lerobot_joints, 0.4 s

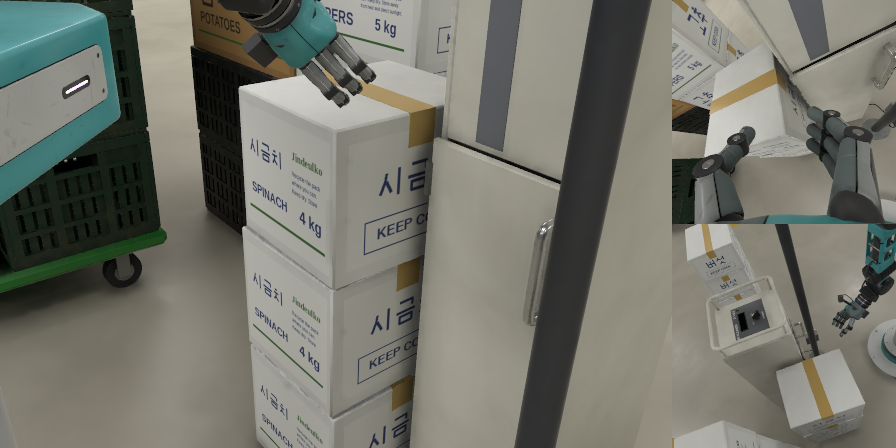R joints -59 58 134 1 -64 123, 280 430 805, 41 67 -62, 56 -72 -41, 54, tips 0 -38 122, 19 30 123, 0 30 123, -19 30 123. Camera 379 -306 989, -12 88 -46, 99 14 1
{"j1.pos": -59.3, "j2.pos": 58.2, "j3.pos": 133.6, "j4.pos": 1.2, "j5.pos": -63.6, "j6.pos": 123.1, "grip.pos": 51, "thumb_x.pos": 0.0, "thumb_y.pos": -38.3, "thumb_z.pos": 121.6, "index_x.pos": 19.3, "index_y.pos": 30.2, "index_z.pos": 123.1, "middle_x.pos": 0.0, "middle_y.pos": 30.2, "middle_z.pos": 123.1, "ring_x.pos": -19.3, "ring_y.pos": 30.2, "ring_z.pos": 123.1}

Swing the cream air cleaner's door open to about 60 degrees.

{"j1.pos": -56.8, "j2.pos": 62.8, "j3.pos": 123.6, "j4.pos": 15.2, "j5.pos": -47.5, "j6.pos": 133.3, "grip.pos": 40, "thumb_x.pos": 0.0, "thumb_y.pos": -33.1, "thumb_z.pos": 121.8, "index_x.pos": 19.3, "index_y.pos": 27.6, "index_z.pos": 123.2, "middle_x.pos": 0.0, "middle_y.pos": 27.6, "middle_z.pos": 123.2, "ring_x.pos": -19.3, "ring_y.pos": 27.6, "ring_z.pos": 123.2}
